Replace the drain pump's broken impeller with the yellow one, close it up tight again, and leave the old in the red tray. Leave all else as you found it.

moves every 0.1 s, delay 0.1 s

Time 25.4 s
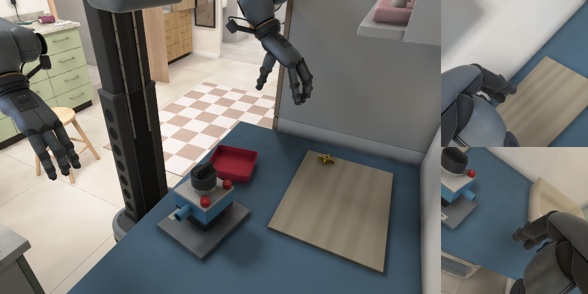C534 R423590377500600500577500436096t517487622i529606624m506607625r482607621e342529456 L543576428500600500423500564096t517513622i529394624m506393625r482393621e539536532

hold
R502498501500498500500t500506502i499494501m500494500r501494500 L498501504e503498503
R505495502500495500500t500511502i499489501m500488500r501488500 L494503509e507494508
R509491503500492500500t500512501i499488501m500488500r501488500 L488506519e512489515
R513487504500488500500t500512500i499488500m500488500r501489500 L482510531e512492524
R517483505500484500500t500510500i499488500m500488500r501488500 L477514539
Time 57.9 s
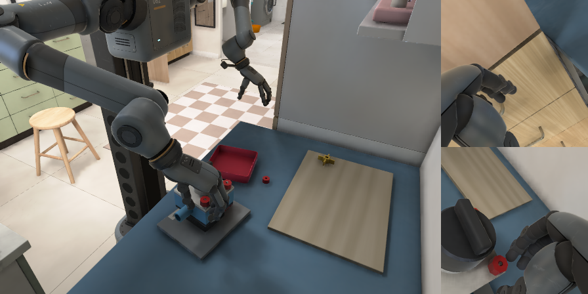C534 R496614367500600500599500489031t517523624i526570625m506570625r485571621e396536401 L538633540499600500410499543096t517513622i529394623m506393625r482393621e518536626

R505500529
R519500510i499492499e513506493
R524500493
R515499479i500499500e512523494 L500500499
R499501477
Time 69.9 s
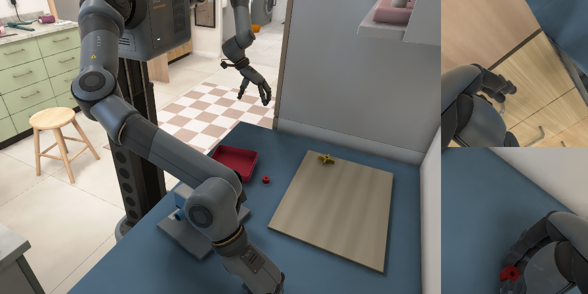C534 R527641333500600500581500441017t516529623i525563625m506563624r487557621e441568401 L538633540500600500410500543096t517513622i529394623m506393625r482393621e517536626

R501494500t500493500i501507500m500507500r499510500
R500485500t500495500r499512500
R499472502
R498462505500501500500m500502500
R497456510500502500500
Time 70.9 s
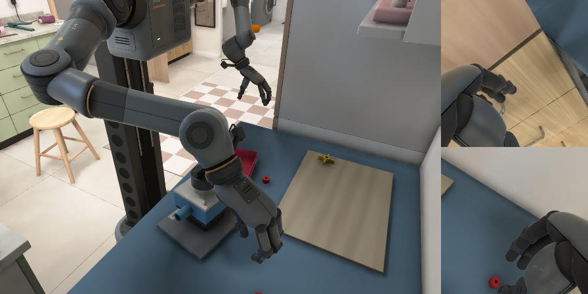C534 R523611346501600499576499435030t516524623i526570625m506570624r485571621e422556396 L538633540500600500410500543096t517513622i529394623m506393625r482393621e518536626

R487481546501508501500
R486485547501508500500
R486486547501508500500
R486486546501508501500
R487487543500507501500
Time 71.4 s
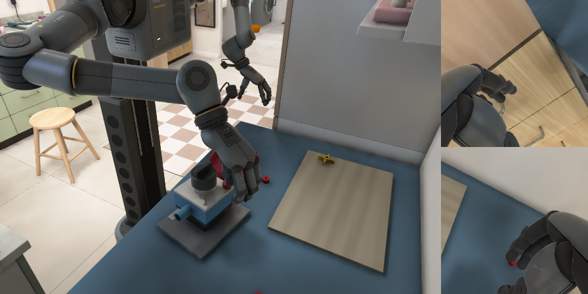C534 R516601371501600500566499425030t516523623i526570625m506570624r485571621e408549397 L538633540499600500410499543096t517513622i529394623m506393625r482393621e518536626

R488489539500506500500
R491493527501505500500
R494496517
R497498507501501501500
hold
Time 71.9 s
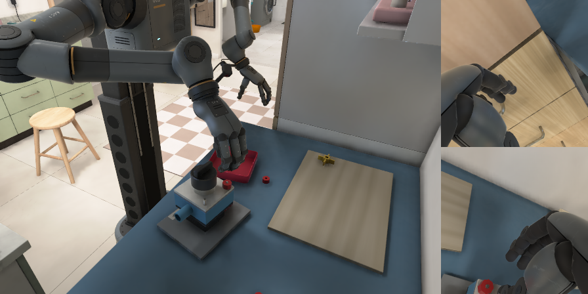C534 R510596386501600500559500419030t516523623i526570625m506570624r485571621e404545398 L538633541500600500410500543096t517513622i529394623m506393625r482393621e518536626

hold
hold
R501508501
R501517500500501500500
R501526499
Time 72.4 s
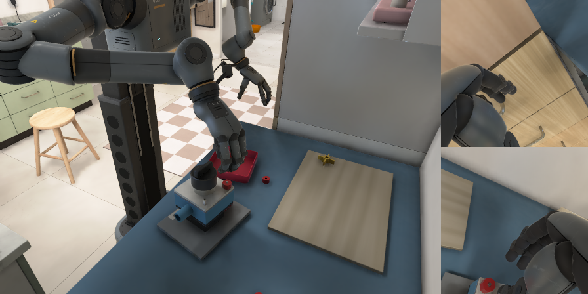C534 R511598386500600500559500419030t516523623i526570625m506570624r485571621e404546398 L538633541500600500410500543096t517513622i529394623m506393625r482393621e518536626

R500532499
R500530500
R499524501e500509502
R494514505
R492506509
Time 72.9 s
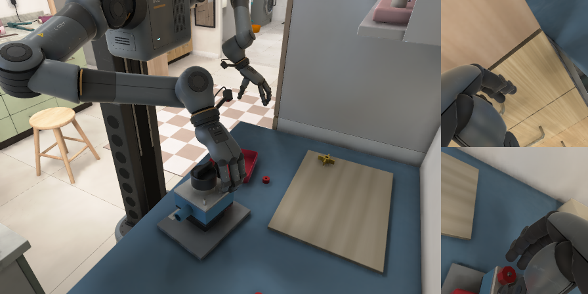C534 R511613386500600500558500419030t516523623i526570625m506570624r485571621e405554399 L538633540499600500410499543096t517513622i529394623m506393625r482393621e517536626

R508502518
R526501522
R527501502
R513500475m500494499
R494499470m500499500
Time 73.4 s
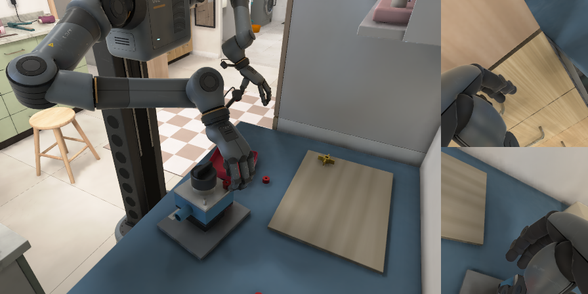C534 R517614389500600500558500419031t516523623i526570625m506571625r485571621e411560399 L538633540499600500410499543096t517513622i529394623m506393625r482393621e518536626

R480498481
R475499502t499500500
R478500517t494502500e483487502 L498499499
R502501528 L499499498
R526501526
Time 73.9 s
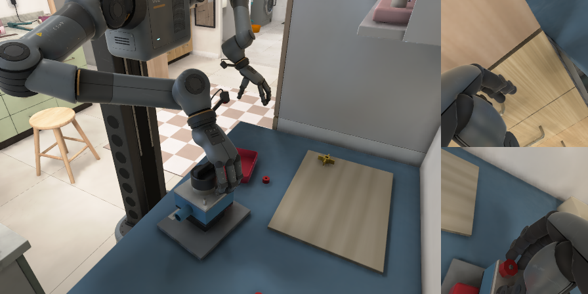C534 R509613388500600500558500418033t517523624i526573625m506571625r485571621e404553400 L538633540500600500410500543096t517513622i529394623m506393625r482393621e517536626

R528501503
R514500477m500494499 L502501503
R495498470 L500500502
R481498480
R475500502t499500499m500501500
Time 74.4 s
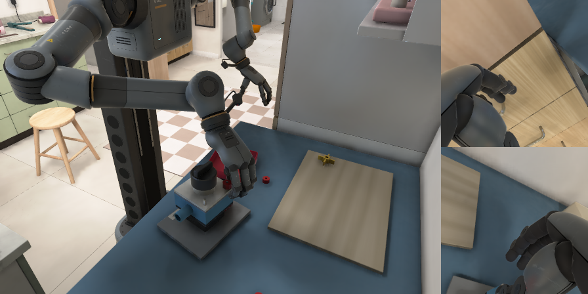C534 R516613384500600501558500419032t521522624i526570625m506570625r485571621e410558399 L538633541499600500410499543096t517513622i529394623m506393625r482393621e517536626

R478501518t494503499m500501500e483487502
R503501528t497503499 L500500498
R526500526t499501500
R527500503m500497499 L502501501
R513500476t501500500m500494499
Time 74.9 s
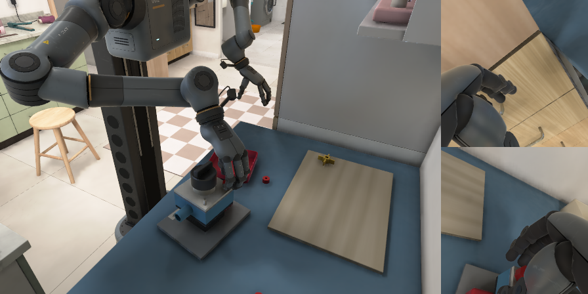C534 R515613392500600500558500418032t516523623i526571625m506573625r485573621e408558399 L538633540500600500410500543096t517513622i529394623m506393625r482393621e518537626

R495499470m500498500 L499500502
R481499481
R475500502
R478500518t494503500m500501500e483486502 L499499499
R503501528
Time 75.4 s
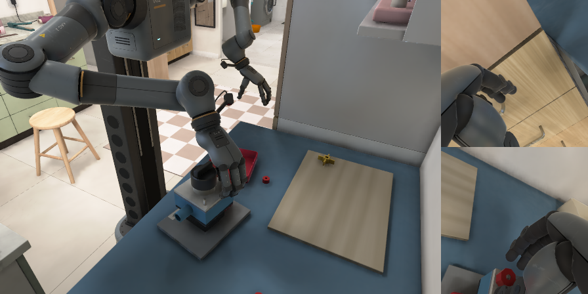C534 R510613385500600500558500419032t518522624i526570625m506570625r485571621e406554399 L538633541500600500410500543096t517513622i529394623m506393625r482393621e517536626

R526501526t499501500 L501500499
R527501503m500497499
R514500476m500494499 L502501502
R495499470m500498500
R481499481
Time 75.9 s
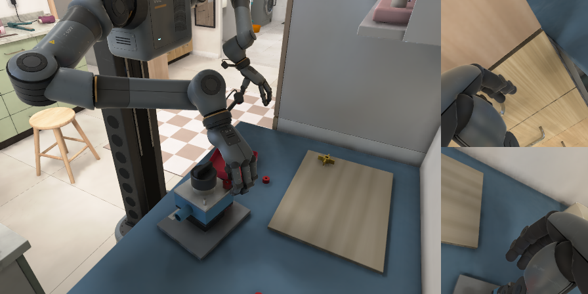C534 R517614385500600500558500419031t516523624i526570625m506570625r485571621e411558399 L539633541499600500410499543096t517513622i529394623m506393625r482393621e518536626

R475500502
R478500518m500501500e483487502
R503501528t497503499 L499500498
R526501526t500501500
R527501503m500497499
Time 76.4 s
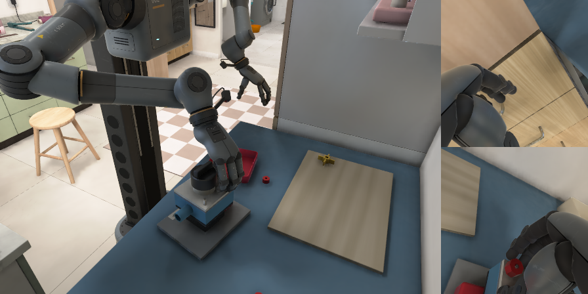C534 R511613390501600500557499418034t516523623i526572625m506576626r485571621e405554399 L537633540500600500410500543096t517513622i529394623m506393625r482393621e518537626

R513500476m500494499 L502501502
R494499470m500498500
R481499481
R476500502m500501500e480482501
R478500518t493502499
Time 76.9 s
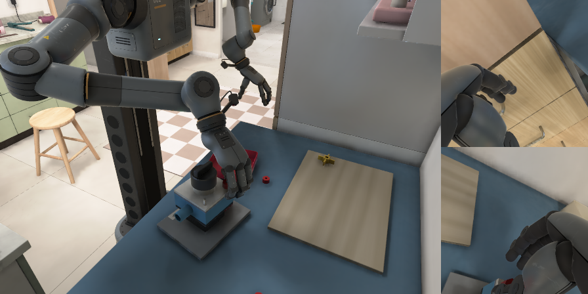C534 R513613384500600501558500419034t522520624i526570625m506570625r485571621e408556399 L538633541499600500410500543096t517513622i529394623m506393625r482393621e517537626

R502501528t496503499
R526501526t499501500
R528501503t501500500
R514500477m500494499
R494499471m500498500
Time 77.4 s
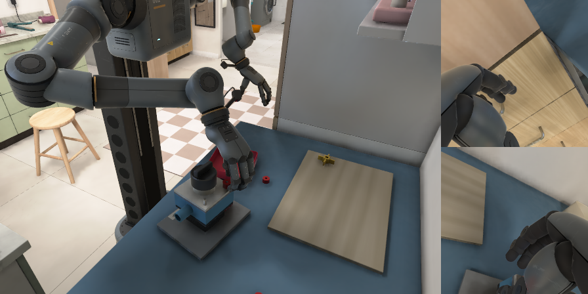C534 R517614389500600500558500418031t517523624i526570625m506572625r485571621e411559399 L538633540499600500410499543096t517513622i529394623m506393625r482393621e518537626

R481499480
R476500501
R479500518t494503500e484487502
R503501528
R526501526t499501500
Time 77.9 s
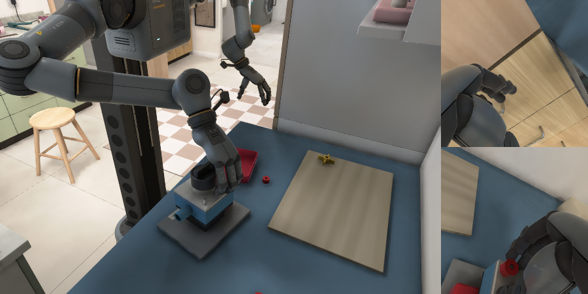C534 R509613388500600500558500418033t517522624i526573625m506570625r485571621e404552399 L538633540500600500410500543096t517513622i529394623m506393625r482393621e517537626

R527500503
R513500476
R495499471
R481499480
R475500501e480481501
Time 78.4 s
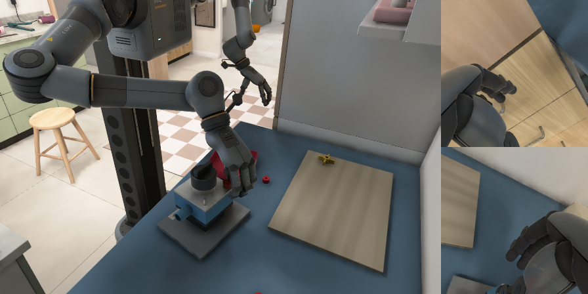C534 R514613383500600501558501419034t522520624i526570625m506570625r485571621e408555399 L538633541499600500410499543096t517513622i529394623m506393625r482393621e517537626

R478500518t494503499
R503501528t497503499
R526501526t500501500
R527500503m500498499
R513500477m500495498
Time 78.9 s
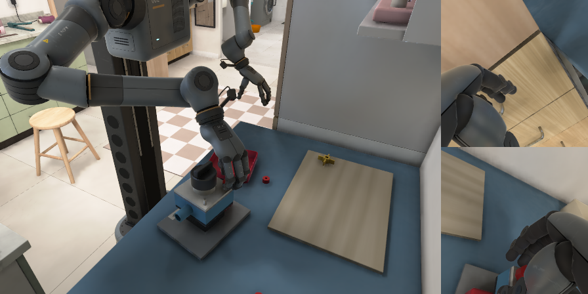C534 R515614392500600500558500418032t516523624i526571625m506573625r485573621e409557399 L538633540500600500410500543096t517513622i529394623m506393625r482393621e518537626

R495499471m500499500
R481499480
R476499501
R479500518t494503499e484487502
R503501529t497503499e505506500
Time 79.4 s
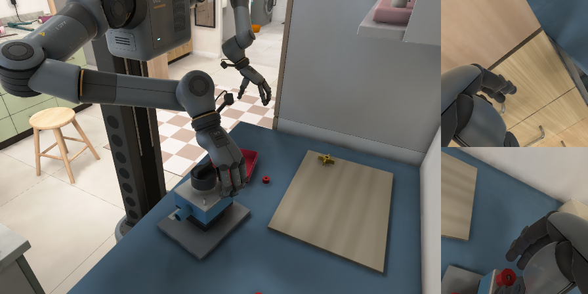C534 R510613385500600500558500419033t518522624i526570625m506571625r485571621e406553399 L538633541500600500410500543096t517513622i529394623m506393625r482393621e517537626

R526501526
R527501503m500497499
R513500476m500494498
R494499470t501500500m500499499
R482499480
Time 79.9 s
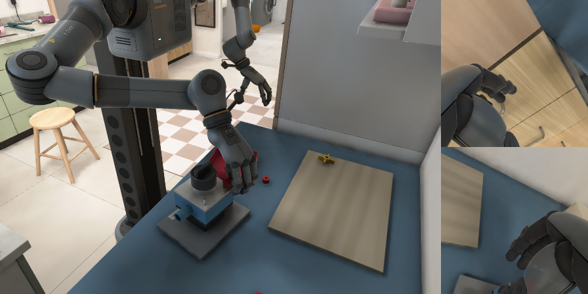C534 R517613385500600500558500419030t516523623i526570625m506570624r485571621e411557399 L539634541499600500410499543096t517513622i529394623m506393625r482393621e518537626

R481498497t499500500
R486498508t493503500
R493500509t494504500
Rt498502500
Rt501500500
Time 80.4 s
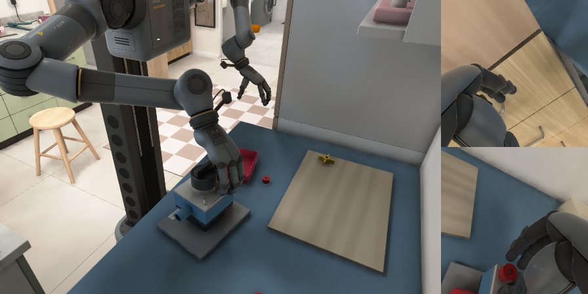C534 R510613386500600500558500419031t516523624i526570625m506570624r485571621e405553399 L538633540500600500410500543096t517513622i529394623m506393625r482393621e517537626

R501499501
R501499502
hold
R501500500
R501500500
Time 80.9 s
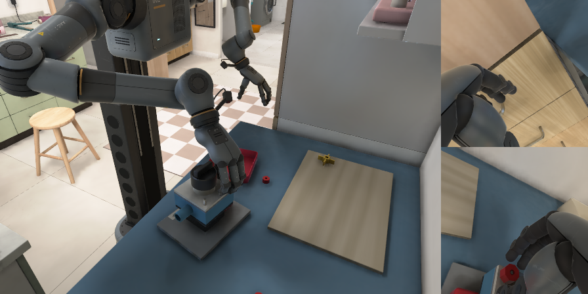C534 R511613386500600500558500419031t517523624i526570625m506570624r485571621e405553399 L538633540500600500410500543096t517513622i529394623m506393625r482393621e518537626

hold
hold
hold
R494501504
R492502510
R508502519
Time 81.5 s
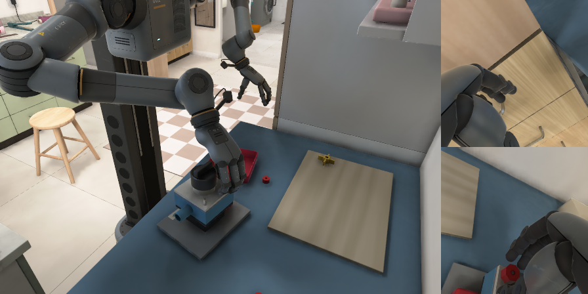C534 R510613387500600500558500419031t517523624i526570625m506570624r485571621e405553399 L538633540499600500410499543096t517513622i529394623m506393625r482393621e517537626

R526501522
R526501502e524513497
R513500476m500495500
R494499470m500499500
R481499480 L498499500
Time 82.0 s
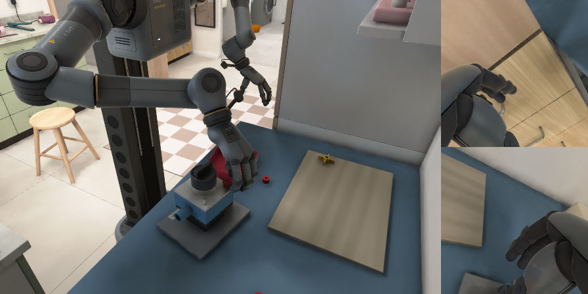C534 R517614387500600500558500419031t517523624i526570625m506571624r485571621e412557398 L538633540499600500410499543096t517513622i529394623m506393625r482393621e518537626

R475500501
R478500518t494502499 L499499499
R502500529t496503499
R526501526t499501500
R528501504
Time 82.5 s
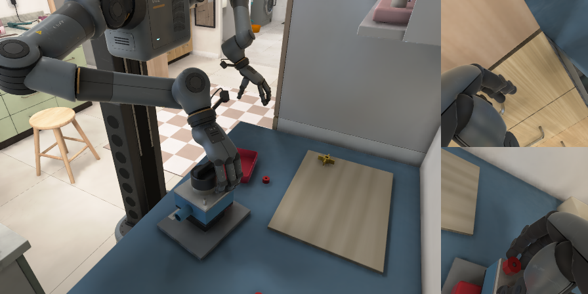C534 R510613389500600500557499418034t516523623i526573625m506574625r485571621e405553399 L538633540500600500410500543096t517513622i529394623m506393625r482393621e518537626

R514500477m500494499 L502501502
R495499470m500499500
R481499480e483480499
R475500501
R477501517
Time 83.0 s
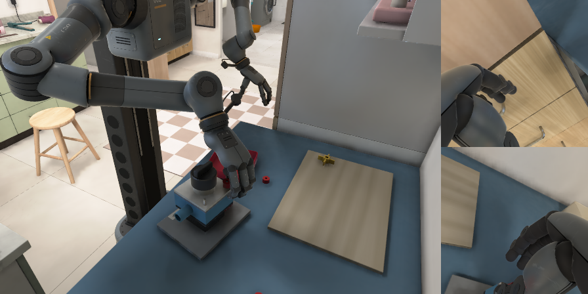C534 R515613384500600501558500419033t522521624i526570625m506570624r485571621e409554398 L538633541499600500410499543096t517513622i529394623m506393625r482393621e517536626

R495500523t497503499 L500500498
R514500518
R524501501
R521501483t500499500m500495499 L501500502
R504499477 L499500502
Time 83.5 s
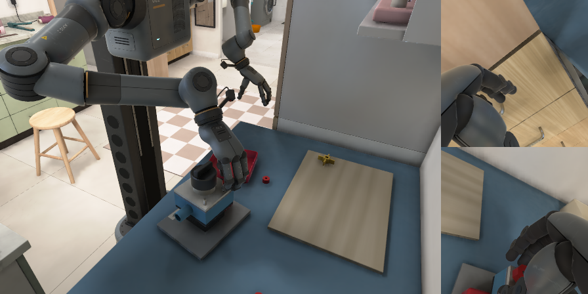C534 R514614389500600500558500418031t516524623i526571625m506572625r485571621e409556399 L538633540500600500410499543096t517513622i529394623m506393625r482393621e518537626

R485499483
R477499502
R479500517499500500500t497505499 L499499499
R497501523t499504500e499500500
R515501518t500501500
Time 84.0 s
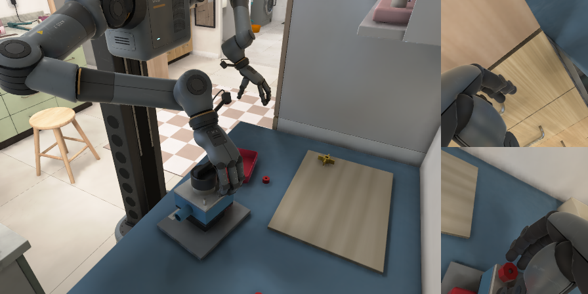C534 R509613387500600500558500419032t517522623i526571625m506570624r485571621e404552399 L538633540500600500410500543096t517513622i529394623m506393625r482393621e517536626

R523501500m500499500
R519501483
R502499476
R486499483
R483498498500505500500
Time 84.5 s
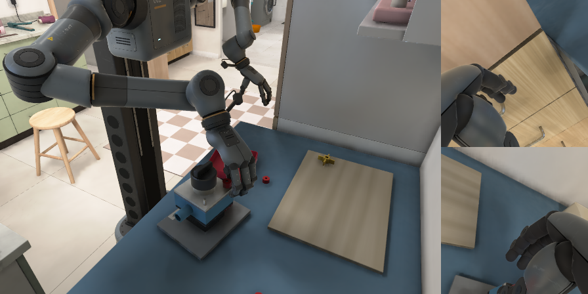C534 R515614384500600500558500419034t519520624i526570625m506571625r485571621e408554398 L538633540499600500410499543096t517513622i529394623m506393625r482393621e517536626

R488498509499509500500t497506499
R496499510
R500500504500502500500t500501500
hold
R500499501
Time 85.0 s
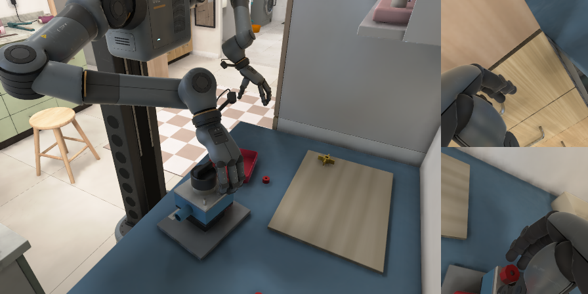C534 R511613386500600500551500414031t517523623i526570625m506570625r485571621e407554399 L538633540499600500410499543096t517513622i529394623m506393625r482393621e518536626

Rt500502500i500497500m500497500r500498500
Rt500505500i499495500m500495500r500496500
Ri499495500m500495500r500496500
Rt500504500i499494500m500495500r500495500
Rt500504500i499494500m500495500r500496500
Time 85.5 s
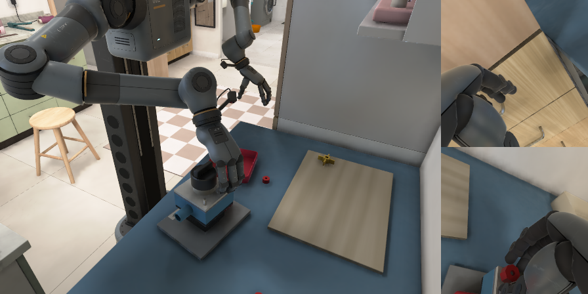C534 R511613386500600500551500414023t517527623i525566625m506566625r486567621e407554399 L538633540500600500410500543096t517513622i529394623m506393625r482393621e518536626

Rt500504500i499494500m500495500r500496500
Rt500504500i500499500m500495500r500496500
Rt501500500i500497499m500499500r500495500
Rt501505499i500495498m500499499r501493500
Rt501509497i499492497m500498498
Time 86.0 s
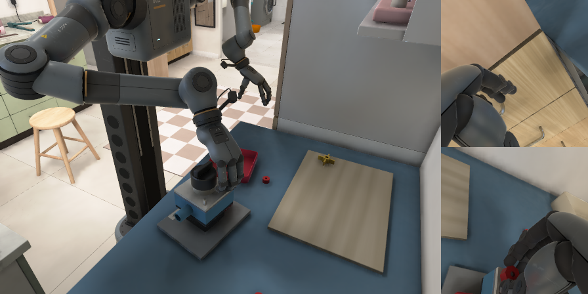C534 R511613386500600500551500414015t517530624i525562625m506561625r486561621e407554399 L538633540500600500410500543096t517513622i529394623m506393625r482393621e518536626

R499500500500499500500i499493498
R499500501500495500500t500509498i499493498m500497499r500498500
R499499501500490500500
R499498500500487500500t501509498i499492498m500496499
R499498500500486500500r500499500
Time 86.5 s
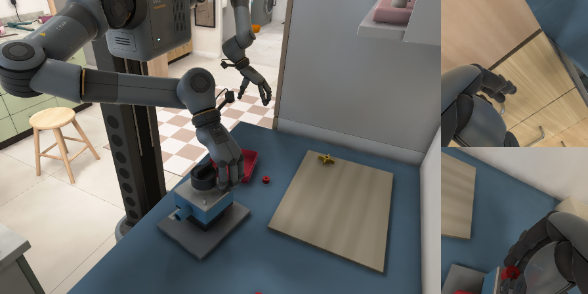C534 R511613386500600500558500418013t516531623i525561625m506561625r487555621e406552399 L538633540499600500410499543096t517513622i529394623m506393625r482393621e517536626

R499498500500487500500t502511497i499491497
R499498500501488500500t501512496i499490497
R500498499500492500500
Rm500495498
R499499500500500500500t502509497i499492497m500496498
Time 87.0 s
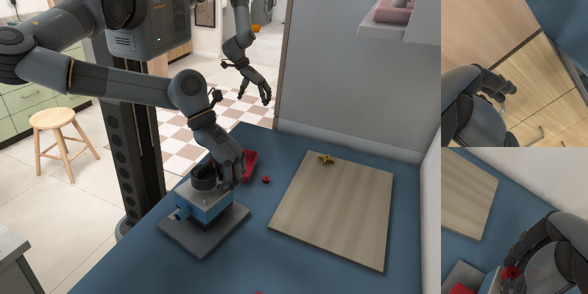C534 R511612386500600500574500433013t516532623i525561625m506561625r487554621e403546399 L538633540499600500410499543096t517513622i529394623m506393625r482393621e517536626

Rt502507499i499493498
R500499500t502508498
R500494500t501509498m500497499e500493499
R501489500t501509498e501488498
R508487499500501500500e507497497
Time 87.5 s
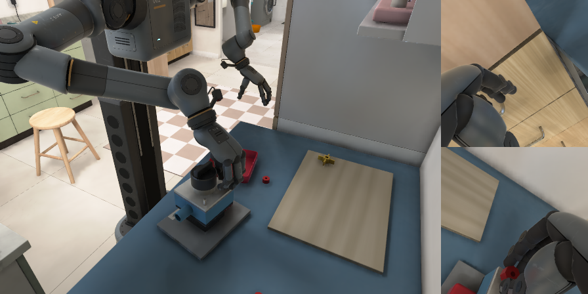C534 R511610386500600500574500433013t517531623i525561625m506561625r487554621e403543398 L538633540500600500410500543096t517513622i529394623m506393625r482393621e518536626

R518491498500503500500
R532504496500506500500
R543518495500508500500
R548527495500508500500
R548530496500508500500t501511497i499492498
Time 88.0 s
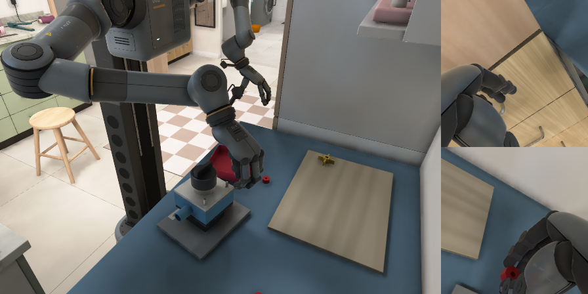C534 R523611384500600500568500427013t517531624i525560625m506561625r487554621e415556397 L538633540500600500410500543096t517513622i529394623m506393625r482393621e518536626

R545535497500508500500t501512496i499492497
R538539497499507500500t501513496i499491497m500496499
R525542497499504499500
R513540498499502499500m500496498
R503531498t502512497e507509507
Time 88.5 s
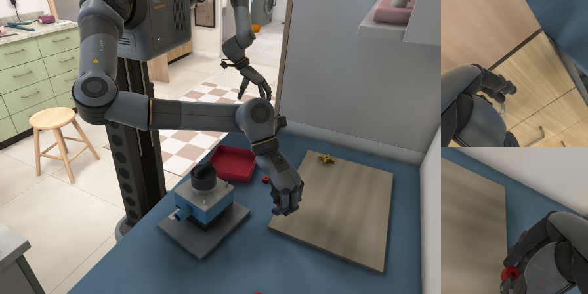C534 R545629382499600501559501419013t516532623i525560625m506561625r487554621e439573404 L538633540499600500410500543096t517513622i529394623m506393625r482393621e517536626

R499518499
R499508499t502510497i499492497
Rt502508498i500494498m500497499
Rt502509498
Rt502511497i499493498
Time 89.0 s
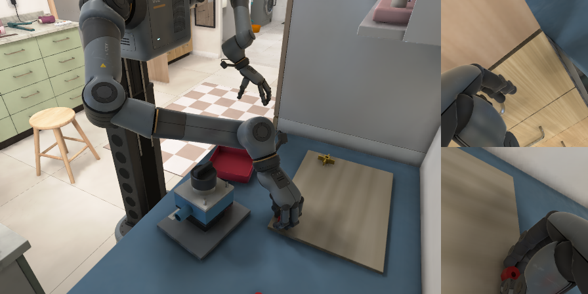C534 R546638382500600500559500419013t516531623i525560625m506561624r487554621e441575406 L538633540500600500410500543096t517513622i529394623m506393625r482393621e518536626

R500501501t502512497i499492498 L500500500
Rt501507498i500496498m500498499
R500501500t500501500i500499500m500499500
R500500500t500499500i500501500m500501500r500501500
Rt500498500i500502500m500502500r500502500
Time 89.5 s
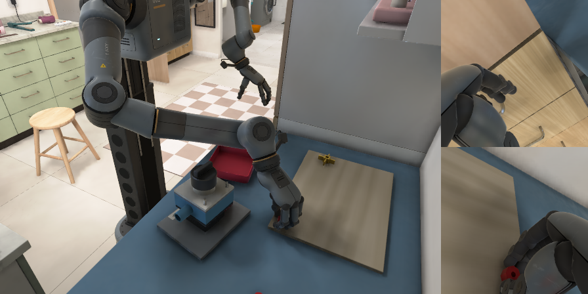C534 R546638382500600500559500419014t516530624i525561625m506561625r487554621e441575406 L538633540500600500410500543096t517513622i529394623m506393625r482393621e517536626

Rt500498500i500502500m500503500r500503500
Rt500497500i500503500m500503500r500503500
R500497500t500493500i501510500m500508500r499511500
R500492500t501495500i501511500r499511500
R500481500i501507500r499511500
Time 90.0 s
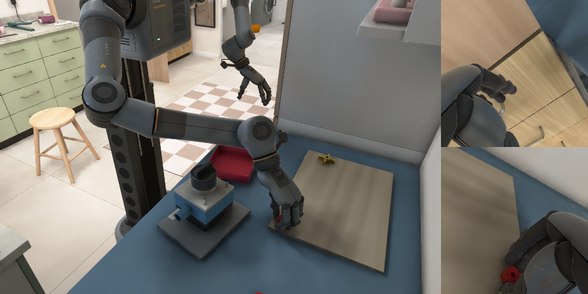C534 R546637382500600500558500419030t516523624i526570625m506569625r486564621e441575405 L538633540499600500410500543096t517513622i529394623m506393625r482393621e517536626

R498467500i500501500
R494456500501499500500
R488450500501498500500e484478486
R481451501500496500500i500499500e477475485
R473455501500494500500
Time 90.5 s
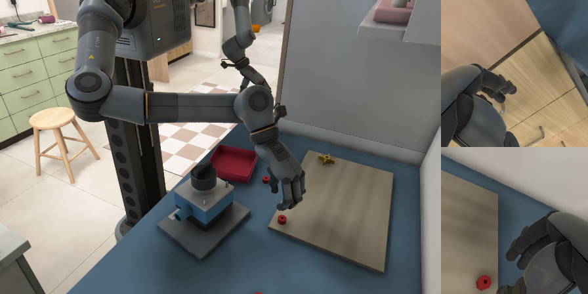C534 R542617382500600500560500420032t517523624i526571625m506571625r485570621e437569401 L538633540499600500410500543096t517513622i529394623m506393625r482393621e517536626

R465461501500492500500
R459467501500491500500
R454474502501490501500
R451477502501490501500
R455480503500490500500
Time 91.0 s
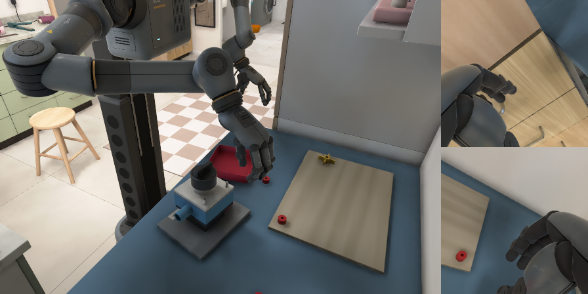C534 R521599383500600500572500431032t517523624i526570625m506571625r485570621e415552396 L538633540499600500410499543096t517513622i529394623m506393625r482393621e517536626

R464485505500491500500
R471489505501493501500e470478512 Le500500501
R474492503501494501500e470513514
R474496501501494500500e471528516
R475499499500495500500e475524516
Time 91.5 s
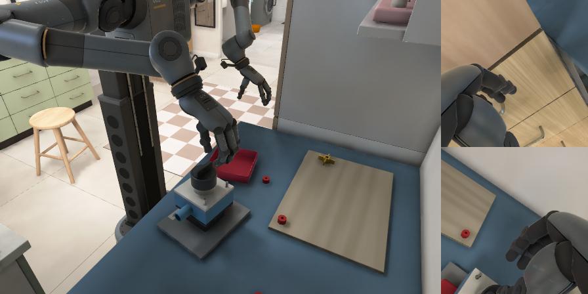C534 R502592385500600501582500443032t517523624i526570625m506571625r485570621e391540404 L538633541499600500410499543096t517513622i529394623m506393625r482393621e517536626

R484504499e486512510
R493509500e495504504 L500500500
R499508501500500501500e501501500
hold
hold
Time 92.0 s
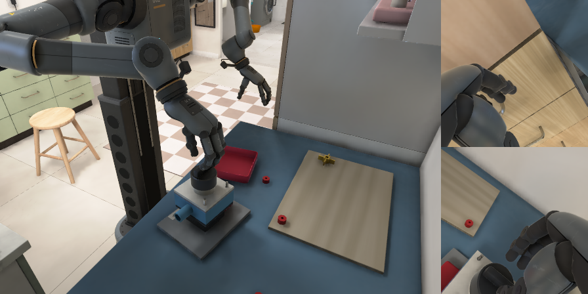C534 R498594385500600500583500444032t517523624i526570625m506571625r485570621e387543406 L538633540499600500410499543096t517513622i529394623m506393625r482393621e517537626

hold
hold
hold
R500507499t500502500i500498500m500499500r500498500
R499515499t500506499i500496499m500498499
